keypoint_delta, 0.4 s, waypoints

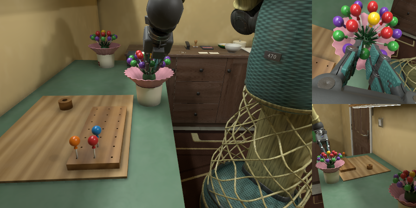R -9 188 671, -13 73 67, 99 6 13, 19. Camera 380, 1 46 89, 100 -2 0

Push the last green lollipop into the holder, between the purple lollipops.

R490500499517500504502499498
